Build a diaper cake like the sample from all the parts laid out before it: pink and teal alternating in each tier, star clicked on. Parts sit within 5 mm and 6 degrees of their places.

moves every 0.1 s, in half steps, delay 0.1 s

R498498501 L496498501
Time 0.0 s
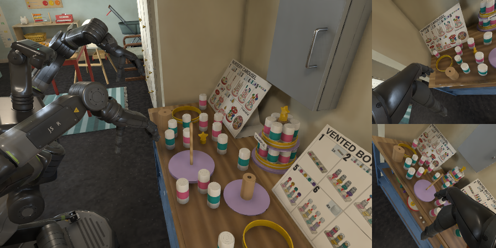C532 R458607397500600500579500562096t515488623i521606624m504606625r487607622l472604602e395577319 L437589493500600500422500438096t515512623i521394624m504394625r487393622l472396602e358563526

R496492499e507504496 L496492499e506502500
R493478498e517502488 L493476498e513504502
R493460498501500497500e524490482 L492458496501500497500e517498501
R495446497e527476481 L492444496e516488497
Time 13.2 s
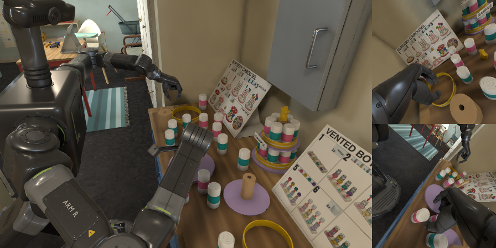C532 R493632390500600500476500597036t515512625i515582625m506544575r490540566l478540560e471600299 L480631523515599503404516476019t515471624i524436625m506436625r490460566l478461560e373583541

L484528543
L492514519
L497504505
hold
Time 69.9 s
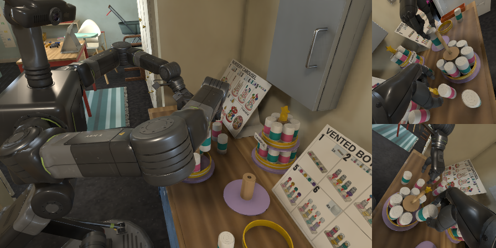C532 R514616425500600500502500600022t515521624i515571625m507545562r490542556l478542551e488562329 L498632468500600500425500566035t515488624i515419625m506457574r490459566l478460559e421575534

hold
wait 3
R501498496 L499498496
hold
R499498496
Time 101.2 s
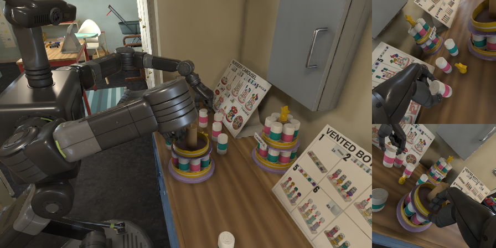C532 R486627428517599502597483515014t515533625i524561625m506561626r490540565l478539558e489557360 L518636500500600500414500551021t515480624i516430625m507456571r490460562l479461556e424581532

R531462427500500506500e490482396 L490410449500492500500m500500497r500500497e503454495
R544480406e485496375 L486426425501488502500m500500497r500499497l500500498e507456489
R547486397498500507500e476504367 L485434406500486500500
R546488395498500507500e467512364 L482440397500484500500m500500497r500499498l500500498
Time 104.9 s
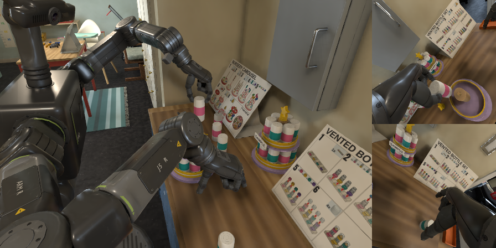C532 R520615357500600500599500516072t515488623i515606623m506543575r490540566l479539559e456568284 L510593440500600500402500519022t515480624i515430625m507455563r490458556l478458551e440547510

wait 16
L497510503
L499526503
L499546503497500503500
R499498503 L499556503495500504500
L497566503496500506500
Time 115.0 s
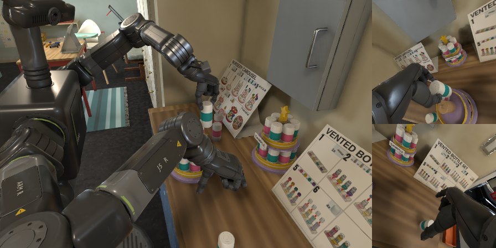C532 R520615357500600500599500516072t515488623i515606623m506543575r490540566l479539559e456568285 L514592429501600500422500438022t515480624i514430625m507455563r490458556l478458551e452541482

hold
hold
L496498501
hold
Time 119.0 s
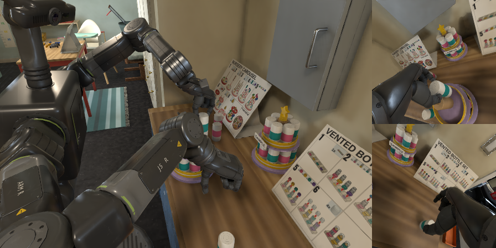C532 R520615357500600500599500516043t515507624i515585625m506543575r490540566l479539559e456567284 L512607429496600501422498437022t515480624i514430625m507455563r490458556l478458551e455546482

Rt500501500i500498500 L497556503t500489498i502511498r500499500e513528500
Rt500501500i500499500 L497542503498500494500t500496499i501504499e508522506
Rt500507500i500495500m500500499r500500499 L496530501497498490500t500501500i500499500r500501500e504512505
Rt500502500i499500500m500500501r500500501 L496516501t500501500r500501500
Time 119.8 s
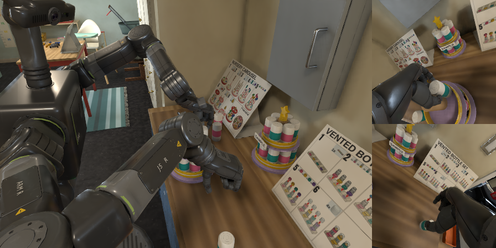C532 R520615357500600500599500516035t515512624i515580625m506544575r490540566l479539559e456567284 L512618430500600500422500437027t515483624i514427625m507455563r490458556l478458551e457551483

R495498504 L499466503t500501500i500497500m500501503r500501502l500501502
R488496514 L499448511t500504500i500493500m500501506r500501504l501503503
R477494533 L505440523l501502505
R460492559500498500500 L514458550500502500500i501496500m499500506r500500506
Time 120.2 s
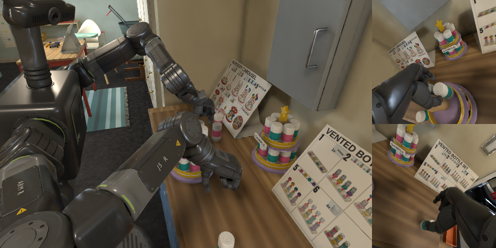C532 R518615359500600500599500516036t515512624i515582625m506544575r490540567l479539559e457567285 L513609431500600500422500437034t515487624i514419625m507456568r490459560l479461554e455548484

R446492582500496500500e537466537 L524486576m499500506r500500505
R437490598498496501500 L531510597500504500500r500500504l500500502e480510561
R434490603498496501500 L535518604l500500502
R430490602500494500500 L534522607500504500500r500500502
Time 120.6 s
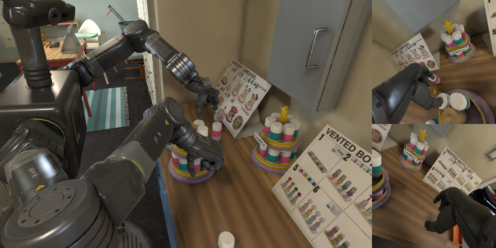C532 R509614374500600500598500518036t515512624i515582625m506544575r490540567l479539559e463561291 L518609445500600500421500439036t515489624i515418625m506456574r490460565l479461557e452548492

R429490600 L533524605l500500502
R429490600500494500500 L535522602499504498500
R430490602e551448608 L535524602499504498500e478524549
R430490604500494500500e544448618 L535528604e478524543
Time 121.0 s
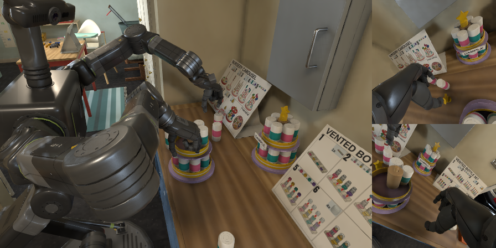C532 R494612396500600500598500522036t515512624i515582625m506544575r490540567l479539559e476550313 L525614468500600500419500441036t515489624i515418625m506456574r490460566l478461559e446555507

R430490604e536452625 L533534603500502500500e482528537
R436494602501494502500e529466625 L531542597500504500500e486536534
R443500604e522474629 L532550593e490540528
R458512606500494500500e518486629 L529552585501504497500e492538521
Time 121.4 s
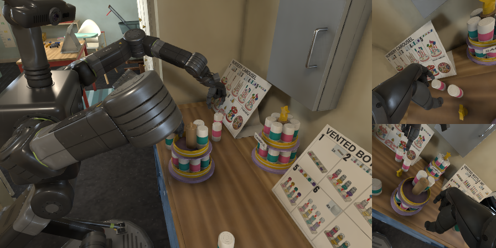C532 R481611416500600500597500525036t515512624i515582625m506544575r490540567l479539559e482542338 L532623488499600500418499443036t515489624i515418625m506456574r490460566l478461559e444561513

R470526604500494500500e515504625 L526550576
R485538605502494499500e514522617 L518538557
R498546606502496499500e509530613 L512526538499502498500
R504550606502496499500 L505510517
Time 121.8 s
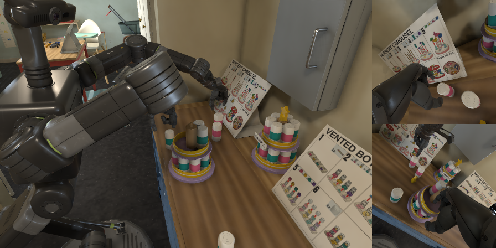C532 R477618438500600499596500528036t515512624i515582625m506544575r490540567l479539559e484544362 L536631500500600500417500444036t515489624i515418625m506456574r490460566l478461559e443567516

R506550605502494499500
R504550604502494499500e508576590
R505546595e512600576 L499498496e502504499
R505536574502496499500e511598555 Le503500497
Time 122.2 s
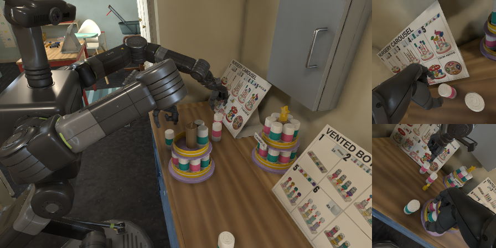C532 R477628458500600499595501531036t515512624i515582625m506544575r490540567l479539559e484558381 L536632501500600500417500444036t515489624i515418625m506456574r490460566l478461559e443568516

R505522549e505570534
R503510522e503542516
Re502520506
hold
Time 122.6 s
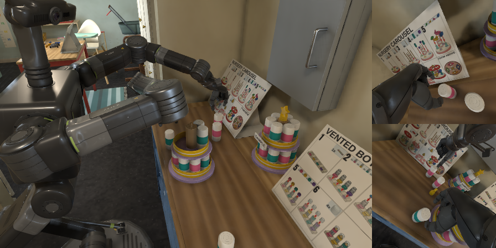C532 R478632465500600500595500532036t515512624i515582625m506544575r490540567l479539559e485567385 L536632501500600500417500444036t515489624i515418625m506456574r490460566l478461559e443567516

hold
hold
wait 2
R500498494 L499496496
L498496494
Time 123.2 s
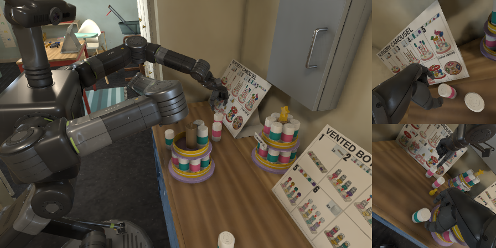C532 R478632465500600500595500532036t515512624i515582625m506544575r490540567l479539559e485567385 L536632501500600500417500444036t515489624i515418625m506456574r490460566l478461559e443567516

hold
L499496496
hold
hold
R499512498e504520499
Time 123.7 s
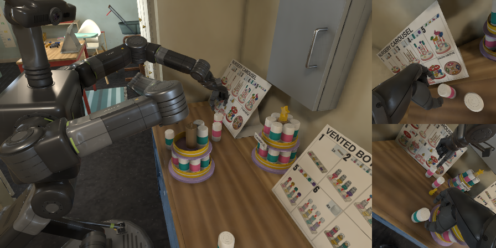C532 R478632465500600500595500532036t515512624i515582625m506544575r490540567l479539559e485567385 L536632501500600500417500444036t515489624i515418625m506456574r490460566l478461559e443567516

R499526498e506544500
R499542496e508566499
R499548498t500503500i500497500e506572500
R497546499t500505500i500495500e504570499
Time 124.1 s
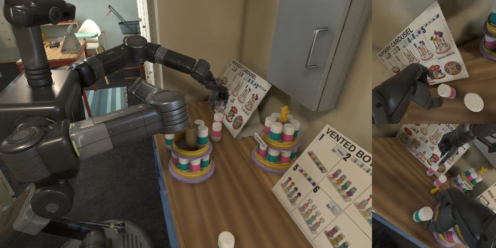C532 R478639465500600500595500532036t515512624i515581625m506544575r490540567l479539559e487578385 L536632501500600500417500444036t515489624i515418625m506456574r490460566l478461559e443567516

R497536499t500505500i500495500e500560500
R497518497t500504500i500495500e499538498
Rt500504500i500495500
Rt500504500i500495500
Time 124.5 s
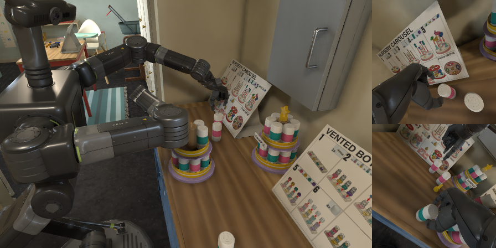C532 R478644465500600500595500532027t515517624i515575625m506544575r490540567l479539559e487586384 L536632501500600500417500444036t515489624i515418625m506456574r490460566l478461559e443567516

R499498498t500504500i500495500
Rt500504500i500498500
R499496498t500504499i500495499m500500499r500500499
R497482499t501509498i501490498m500500497r500500497l500501498e500504500
R501462496t501514497i502485497l501500497e503496495
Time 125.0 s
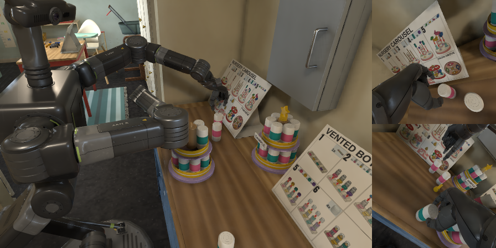C532 R478643465500600500595500532023t515520624i515572625m506543573r490540565l479539559e487586384 L536632501500600500417500444036t515489624i515418625m506456574r490460566l478461559e443567516

R508434487500494500500i502487497m500500497r500500497l501500497
R518410477500486500500t501514498i502486497m500500497r500500497l501501498
R526394469500480500500i501486497m500500497r500500497l501500498
R528388464500476500500m500500497r500500497l500500498e515440441
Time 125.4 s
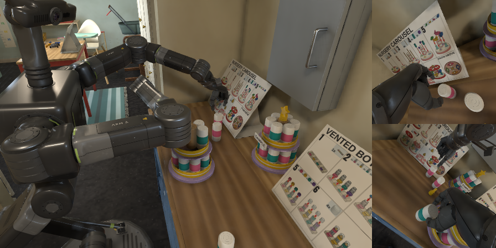C532 R482628461500600500592500540021t515521624i516571625m506544569r490540562l479540555e489580378 L536632501500600500417500444036t515489624i515418625m506456574r490460566l478461559e443567516

R530386463500476500500t501514497m500500497r500500497l500500498e512440438
R530386463500476500500e508444439
R532388462500476500500m500500497r500501497l500501498e505452442
R533392460500476500500e501458445
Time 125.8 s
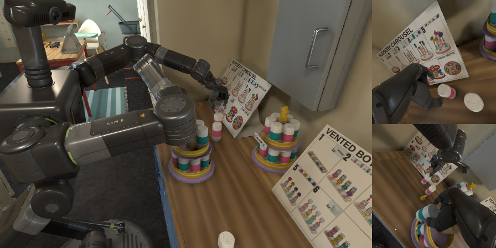C532 R488606454500600500584500554021t515521624i515571625m506544566r490540559l479540553e491569366 L536632501500600500417500444036t515489624i515418625m506456574r490460566l478461559e443567516

R537408457500476500500m500500497l500501498e502478447
R540432454500478500500e504498446
R539462456500482500500m500501498r500501499l500501499
R532486462500486500500
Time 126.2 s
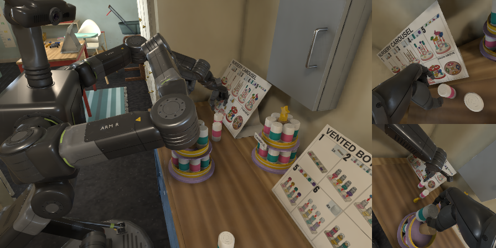C532 R496592446500600500575500566021t515521624i515571625m506544563r490541557l478541551e492566355 L536632501500600500417500444036t515489624i515418625m506456574r490460566l478461559e443567516

R521498474500492500500
R511502482500496500500r499501499
R503500491500498500500
R501500496
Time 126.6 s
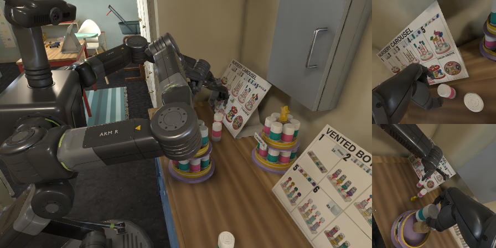C532 R499592443500600500572500569021t515521624i515571625m506545563r490542556l478542551e492568351 L536632501500600500417500444036t515489624i515418625m506456574r490460566l478461559e443567516

hold
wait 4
R496498499
hold
hold
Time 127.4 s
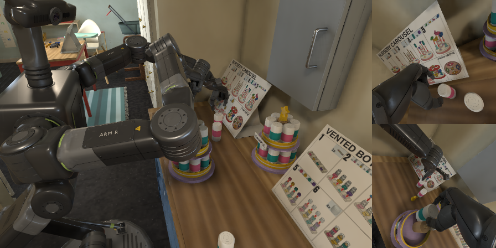C532 R499592443500600500572500569021t515521624i515571625m506545562r490542556l478542551e492568351 L536632501500600500417500444036t515489624i515418625m506456574r490460566l478461559e443567516

hold
R499510496 L499510498
R498524494 L499526498
R498542494 L499544498
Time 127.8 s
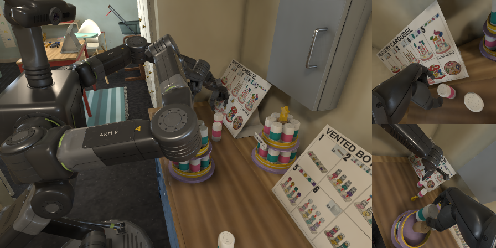C532 R499594443500600500572500569021t515521624i515571625m506545562r490542556l478542551e492568351 L536633501500600500417500444036t515489624i515418625m506456574r490460566l478461559e443567516

R497552497 L497550497t501497500i500503500
R497562499498500501500 L497544497t501495500i500505500
R497568499497500499500 L497534499t500495500
R499564498497500499500 L499518498t500496500i500505500
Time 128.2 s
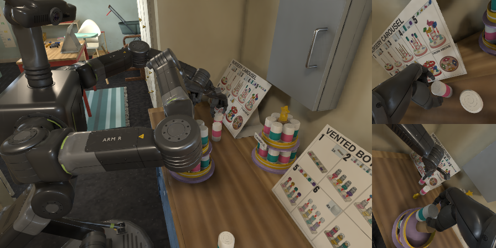C532 R499606443500600499572501569021t515521624i515571625m506545562r490542556l478542551e493576350 L536643501500600500417500444030t515485624i515422626m506456574r490460566l478461559e444573516

R497556497t500510498i501490498r500501500 Lt500496500i500505500
R499544496503500501500t500503499i500496499e499522492 Lt500496500i500505500
R499536498504500501500t500499500i500501500r500499500 L497496499t500496500i500505500
R499520498t500499500r500499500 Lt500496500i500502500
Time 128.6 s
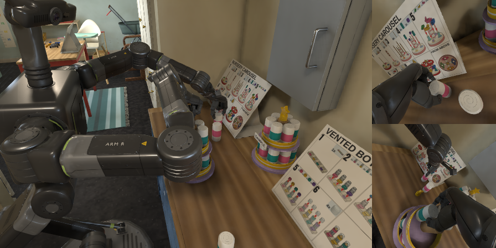C532 R499616443500600499572500569023t515520624i515572625m506545562r490543556l478542551e493581348 L536644501500600500417500444025t515481624i515427626m506456574r490460566l478461559e444573516

R497508499t500499500i500502500 L497496499i500505499r500500499
Rt500498500i500502500 L497482499t500492499i500509498m500500497r500500497l501500498
R497496497t500497500i500504500 L497464499500498500500t501491498i501511497
R497482497i500503500 L493436492500496500500t500488498i501511498m500500497r500500497l501499497e496468499
